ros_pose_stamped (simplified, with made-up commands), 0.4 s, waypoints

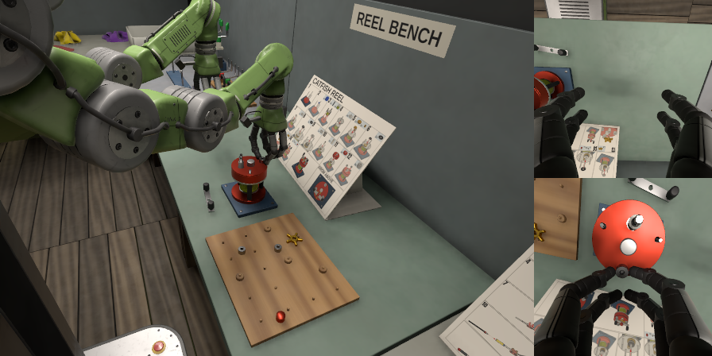R 539 152 130, 0 0 -100, -26 97 0, 18, tips 18 -17 147, 18 16 146, -18 9 144, -18 -9 144. L 446 401 203, 0 0 -100, -1 100 0, 108, tips 18 62 147, 18 -62 146, -18 -62 147, -18 62 147. Base. Camera 191 -527 588, 38 73 -57, 90 -42 6
right_pose: {position: {x: 0.5387, y: 0.1517, z: 0.1303}, orientation: {x: 0.130, y: -0.991, z: 0.000, w: 0.001}}
right_gripper: {position: 0.0176}
right_thumb: {thumb_x: 0.0184, thumb_y: -0.0175, thumb_z: 0.1468}
right_index: {index_x: 0.0184, index_y: 0.0161, index_z: 0.1462}
right_middle: {middle_x: -0.0184, middle_y: 0.0088, middle_z: 0.1438}
right_ring: {ring_x: -0.0184, ring_y: -0.0089, ring_z: 0.1438}
left_pose: {position: {x: 0.4464, y: 0.4010, z: 0.2030}, orientation: {x: -0.004, y: 1.000, z: -0.001, w: 0.000}}
left_gripper: {position: 0.1083}
left_thumb: {thumb_x: 0.0181, thumb_y: 0.0624, thumb_z: 0.1468}
left_index: {index_x: 0.0184, index_y: -0.0619, index_z: 0.1464}
left_middle: {middle_x: -0.0184, middle_y: -0.0621, middle_z: 0.1468}
left_ring: {ring_x: -0.0184, ring_y: 0.0615, ring_z: 0.1468}
base: {forward: 0.0000, left: 0.0000, turn_left: 0.000}

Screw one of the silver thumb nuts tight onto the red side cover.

right_pose: {position: {x: 0.5292, y: 0.1627, z: 0.1304}, orientation: {x: 0.525, y: -0.851, z: 0.000, w: 0.002}}
right_gripper: {position: 0.0170}
right_thumb: {thumb_x: 0.0184, thumb_y: -0.0172, thumb_z: 0.1467}
right_index: {index_x: 0.0184, index_y: 0.0159, index_z: 0.1464}
right_middle: {middle_x: -0.0184, middle_y: 0.0137, middle_z: 0.1452}
right_ring: {ring_x: -0.0184, ring_y: -0.0138, ring_z: 0.1452}
left_pose: {position: {x: 0.4463, y: 0.4009, z: 0.2030}, orientation: {x: -0.004, y: 1.000, z: -0.001, w: 0.000}}
left_thumb: {thumb_x: 0.0187, thumb_y: 0.0627, thumb_z: 0.1465}
left_index: {index_x: 0.0184, index_y: -0.0618, index_z: 0.1472}
left_middle: {middle_x: -0.0184, middle_y: -0.0617, middle_z: 0.1471}
left_ring: {ring_x: -0.0184, ring_y: 0.0622, ring_z: 0.1467}
base: {forward: 0.0001, left: 0.0000, turn_left: 0.000}
